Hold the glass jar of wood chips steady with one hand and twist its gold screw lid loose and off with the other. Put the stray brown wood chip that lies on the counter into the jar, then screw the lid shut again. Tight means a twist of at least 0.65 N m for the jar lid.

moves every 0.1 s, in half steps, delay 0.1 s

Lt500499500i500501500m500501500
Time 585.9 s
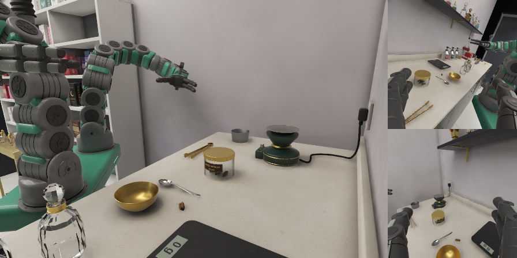C515 R442496360595509531531498405126t500425646i512574647m488574647e348460387 L482515491501507400403477497126t500575645i512426647m488426647e428481579

R511502501503504504500t500505500i500495500m500495500 L503504495t500495500i500505500m500505500
R526504502504508509500 L506510485501496498500i500505500m500505500
R546506506507512517500 L511518474504494497500t500495500i500505500m500505500
R566506508510518523500t500500501i500501500m500501500 L514524464505492496500t500497501i500502501m500502501
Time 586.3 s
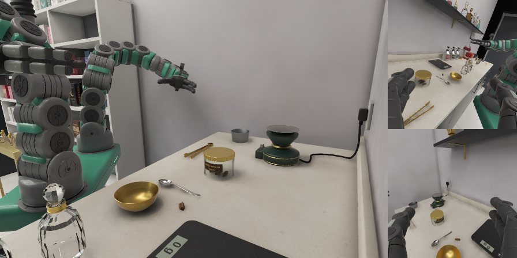C515 R446497360595512528528502404122t500430646i512569647m488569647e351459389 L483516489503507400403478495123t500570646i512431647m488431647e428482579

R578508507513524527500t500507502i500495501m500495501 L515528458506490497500t500489503i500509502m500509502
R579508508515524528500t500502500i500498500m500498500e586458561 L516530456506490497500t500500501i500501500m500501500
R574508509511524526500t500505501i500496501m500496501e595454561 L515528458505492498500t500494501i500506501m500506501
R564508507509520523500t500512502i500490502m500490502e592460557 L514524464504492497500t500505498i500496499m500496499
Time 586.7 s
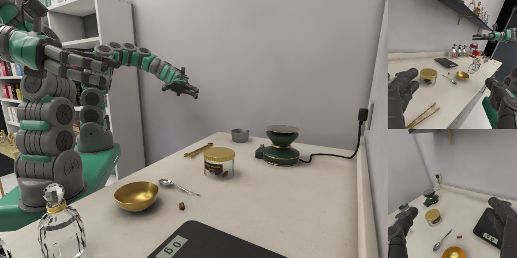C515 R462499362594529516511515402115t500433647i512566647m488566647e365451398 L486523480509511401403481489112t500565648i512436648m488436648e430485576

R557506507509518521500t500501500i500499500m500499500e588468553 L513522471504492497500t500497500i500502500m500502500e507506486
R554506508509518518500t500495498i500503499m500503499e582476550 L509520471504492497500t500504498i500496499m500496499e508500484
R551506511507516517500t500492497i500506498m500506498e576486553 L510520472504492497500e511500483
R549508510507516517500e572492551 L510518472504494497500i500497499m500497499
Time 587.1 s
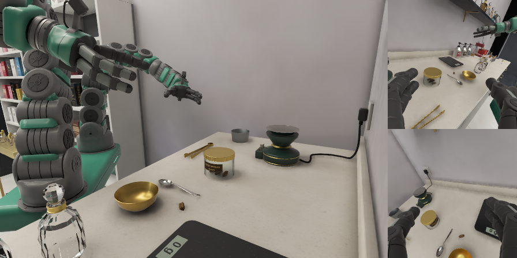C515 R474501363591542506496522403113t500435647i512565648m488565648e384444409 L489527473515513402403483483114t500566646i512435648m488435648e433487573

R548510512509516518500e572498551 L511518474504494497500
R549510514509516518500e572508556 L512518473504494497500
R549510519507516517500e567512553 L510518472504494497500
R550512522508516520500e555516549 L511520470505492498500e511508483
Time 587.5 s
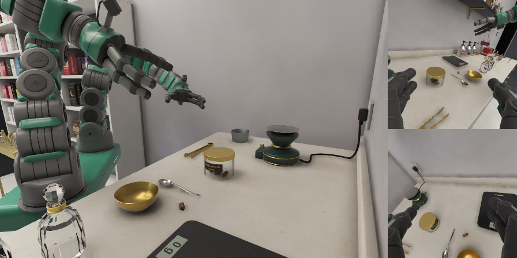C515 R484503365584554499482527405117t500432645i512567647m488567647e400443419 L492531467519514403403485479118t500568645i512433647m488433647e435489570

R551514527509518521500e552518548 L510522467504492497500e516504479
R554516531509518521500e557524550 L511524465504492497500e518508478
R557520539510520523500e565534557 L515528463506492497500e520516479
R556526548513522527500e573544559 L517528459506490497500e521520477
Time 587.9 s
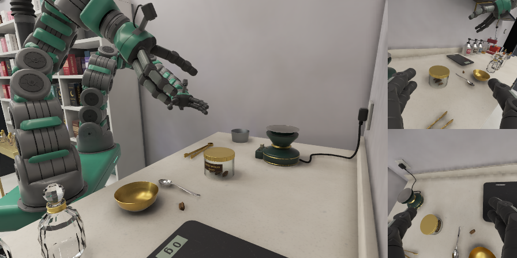C515 R495507371574567493466528410117t500432645i512567647m488567647e413448430 L494536460525517405404488473118t500568645i512433647m488433647e439492566

R553526557514524525500e573548559 L518532457506490497500e523526478
R547528561514524525500e561540548 L515532458505490496500e523534478
R539530563515522528500e544520532 L515534458505490496500e522542480
R534532565515522528500e535504519 L517534459506490497500e519548481
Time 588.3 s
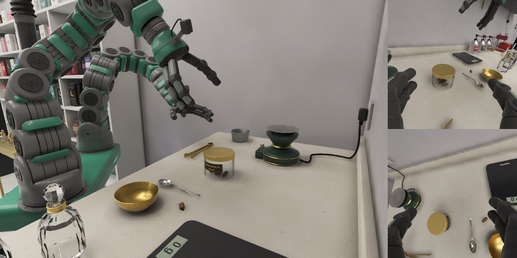C515 R505513383557581488445527421117t500432645i512567647m488567647e427457442 L498543451532519407406492466118t500568645i512433647m488433647e444498562

R531530566514522525500e532496512 L519532460506490497500e520548479
R526532563514522525500e534494504 L518532462506490497500e523538474
R522534561514522525500e537492499 L514534464505490498500e525526470
R520536556514522525500e542496493 L511532465504492497500e526522468
